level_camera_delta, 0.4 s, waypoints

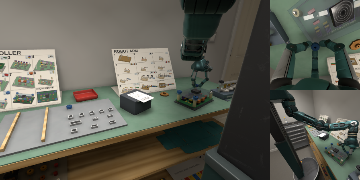R 390 292 872, 0 100 0, -95 0 33, 24, tips 0 -19 153, 19 11 152, -17 10 152. Base. Camera 365, 1 36 93, 100 -3 0

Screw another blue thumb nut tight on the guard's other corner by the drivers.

R499500501500425501502t500499499i500500500m499501500 B500500500
